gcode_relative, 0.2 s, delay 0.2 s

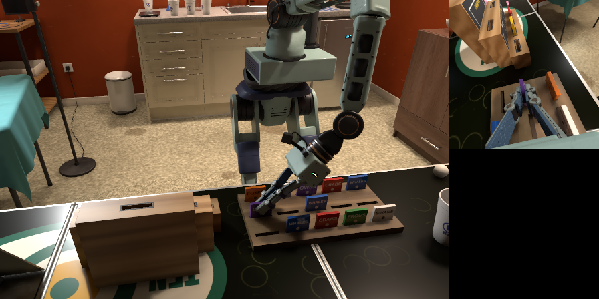R 511 -207 57, -2 -68 -73, -100 3 0, 8. Base. Camera 1135 -416 596, -85 15 -50, 18 98 -2

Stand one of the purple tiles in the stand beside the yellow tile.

G91 G1 X-0.9 Y-10.1 Z20.7 A0.0 B0.0 C0.0 S0.0
